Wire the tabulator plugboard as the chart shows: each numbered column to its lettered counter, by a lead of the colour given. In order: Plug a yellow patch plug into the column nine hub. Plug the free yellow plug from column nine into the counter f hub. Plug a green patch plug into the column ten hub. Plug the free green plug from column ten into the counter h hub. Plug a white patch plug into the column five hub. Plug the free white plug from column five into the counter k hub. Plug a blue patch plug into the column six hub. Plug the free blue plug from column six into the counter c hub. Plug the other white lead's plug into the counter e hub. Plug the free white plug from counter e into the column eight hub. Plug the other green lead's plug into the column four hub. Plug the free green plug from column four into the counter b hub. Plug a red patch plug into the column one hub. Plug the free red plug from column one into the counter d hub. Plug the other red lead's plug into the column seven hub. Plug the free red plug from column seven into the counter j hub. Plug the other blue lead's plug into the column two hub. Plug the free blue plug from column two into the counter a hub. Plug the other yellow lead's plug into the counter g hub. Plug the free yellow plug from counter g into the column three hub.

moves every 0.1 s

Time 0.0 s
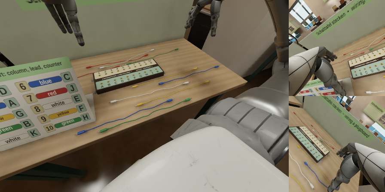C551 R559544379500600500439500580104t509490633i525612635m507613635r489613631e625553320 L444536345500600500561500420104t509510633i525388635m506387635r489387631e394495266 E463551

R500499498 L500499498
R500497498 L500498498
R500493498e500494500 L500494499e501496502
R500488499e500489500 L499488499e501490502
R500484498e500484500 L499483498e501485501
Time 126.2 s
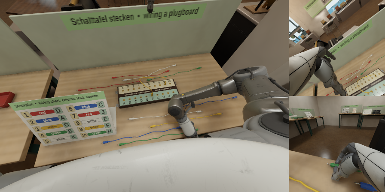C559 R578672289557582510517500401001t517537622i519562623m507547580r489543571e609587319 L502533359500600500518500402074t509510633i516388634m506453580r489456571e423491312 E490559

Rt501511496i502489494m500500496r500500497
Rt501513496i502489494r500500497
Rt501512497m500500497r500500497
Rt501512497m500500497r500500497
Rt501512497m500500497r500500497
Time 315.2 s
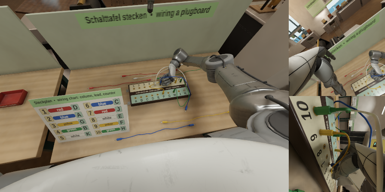C559 R528657372422560483518496402000t518539622i519561623m507549568r488546560e581585334 L502533359500600500518500402074t509510633i516388634m506453580r489456571e423491311 E490559

R499504497t502521491
R499505497t502521491
R499506498t502522490
R499508498t502522490
R499509498t502522491i503479488
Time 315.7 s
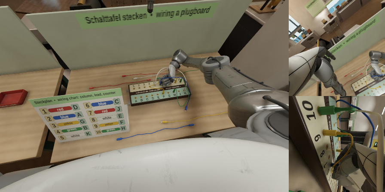C559 R529659372422560483518495402000t518539622i520561623m507549568r488546561e579587334 L502533359500600500518500402074t509510633i516388634m506453580r489456571e423491312 E490559

R499508498t502522491
R499506498t502521491
Rt502521491
R499503497t502521491
R499500497t502521491
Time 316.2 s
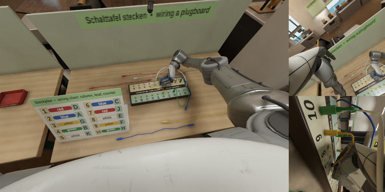C559 R529660372422561483518496402000t518539622i520561623m507549568r488546561e578588334 L502533359500600500518500402074t509510633i516388634m506453580r489456571e423491312 E490559

R499499498t502522491
R499499498t502522490
Rt502521490
Rt503522490i504479487
Rt502522490
Rt502522490
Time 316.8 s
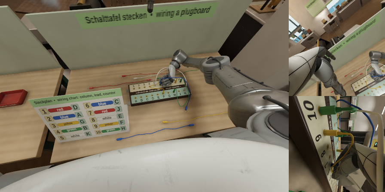C559 R529659372422561483518495402000t518539622i519561623m507549568r488546561e579587334 L502533359500600500518500402074t509510633i516388634m506453580r489456571e423491311 E490559

Rt502522490
Rt502522490
Rt502522490
Rt502522490
Rt502522490
Rt502522490
Rt502522490
Rt502522490
Rt502522490
Rt502522490
Rt502522490
Rt502522490
Rt502522490
Rt502522490
Rt502522490
Rt502522490
Rt502522490
Rt502522490
Rt502522490
Rt502522490
Rt502522490
Rt502522490
Rt502522490
Rt502522490
Rt502522490
Rt502522490
Rt502522490
Rt502522490
Rt502522490
Rt502522490
R499498498t502522490
Rt502522490
Rt502522490
Rt502522490
Rt502522490
Rt502519491i504481489m500499501
Rt501509496i502492495m500498504r501498504
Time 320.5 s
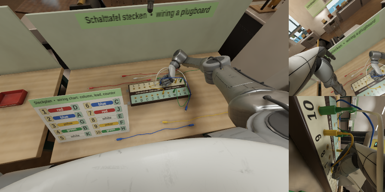C559 R529659372422561483518495402000t518539622i519561623m507548569r488546561e579587334 L502533359500600500518500402074t509510633i516388634m506453580r489456571e423491311 E490559

Rt499496499i499505499m500499509r501498508
Rt499491500i499510500m499499510r500500507
Rt498491501i498510501r500499506
Rt499494501i499506501r500499504
Rt500498500i500501500m500500501
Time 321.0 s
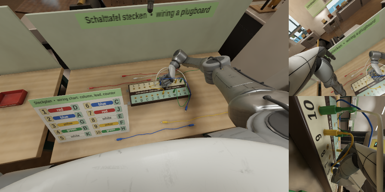C559 R528659372422561483518495402013t516530623i518572624m506547579r489544571e579587334 L502533359500600500518500402074t509510633i516388634m506453580r489456571e423491311 E490559

hold
R500497498t500501500i500499500
R502494498
R504489498
R506485499
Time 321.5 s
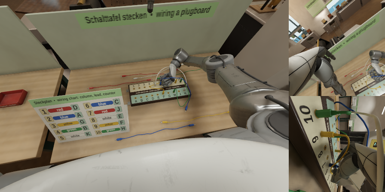C559 R530656372422561483518496402012t516531622i518571624m507547580r489544572e581585334 L502533359500600500518500402074t509510633i516388634m506453580r489456571e423491311 E490559

R505487498
R502492498
hold
R499499498
hold
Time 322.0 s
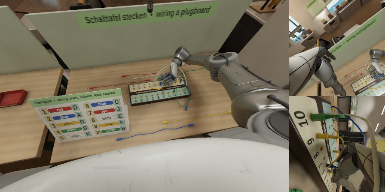C559 R531654372422561483518495402012t516531622i518571624m507547580r489544572e584582334 L502533359500600500518500402074t509510633i516388634m506453580r489456571e423491311 E490559

hold
hold
R500498496
hold
hold
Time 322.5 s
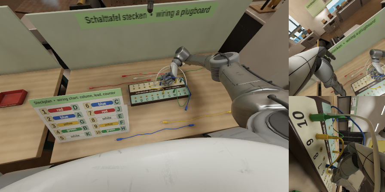C559 R531654372422561483518495402012t516531622i518571624m507547580r489544572e585582334 L502533359500600500518500402074t509510633i516388634m506453580r489456571e423491311 E490559

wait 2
R499495498e495499500 L499495498e501498502
R500488498e495492500 L499489498e501491502
R500480498e495484501 L499481498e501484501
R499474498e497480501 L499475498e501481501
R499474498e498480501 L499475498e501481501
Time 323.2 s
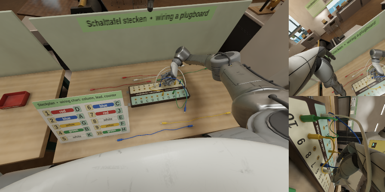C559 R531653372422561483518495402012t516531622i518571624m507547580r489544572e585581334 L502532359500600500518500402074t509510633i516388634m506453580r489456571e423490310 E490559

R499477498e496482501 L499478498e501482501
R499479498e495484500 L498480498e501483502
R499480498e494485500 L498481498e500484502
R499481498e494485500 L499481498e501484502
R499481498r500499500e494485500 L499481498e501484502
